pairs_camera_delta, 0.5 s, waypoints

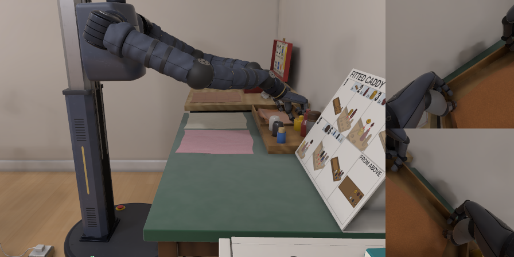R 411 -30 1329, 24 93 27, 96 -28 9, 6, tips 15 32 125, 15 62 125, 6 44 74, -10 40 66, -21 39 59. L 412 -93 1535, 23 95 20, -97 20 13, 5, tips 15 -32 125, 16 -60 125, 6 -44 75, -10 -40 66, -21 -39 59. Base. Camera 1150, -3 -96 -29

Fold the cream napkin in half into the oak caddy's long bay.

R: position x=-10 y=-23 z=-6 rotation rx=+1.0 ry=+0.8 rz=+0.8 grip=+1 thumb thumb_x=-1 thumb_y=+0 thumb_z=+0 index index_x=+0 index_y=+0 index_z=+0 middle middle_x=+0 middle_y=+0 middle_z=+0 ring ring_x=+0 ring_y=+0 ring_z=+0 little little_x=+0 little_y=+0 little_z=+0 | L: position x=-7 y=-21 z=-6 rotation rx=+0.1 ry=+0.0 rz=+0.0 grip=+1 thumb thumb_x=-1 thumb_y=+0 thumb_z=-1 index index_x=+0 index_y=-1 index_z=+0 middle middle_x=+0 middle_y=+0 middle_z=+0 ring ring_x=+0 ring_y=+0 ring_z=+1 little little_x=+0 little_y=+0 little_z=+1 | base forward=+0 left=+0 turn_left=+0.0
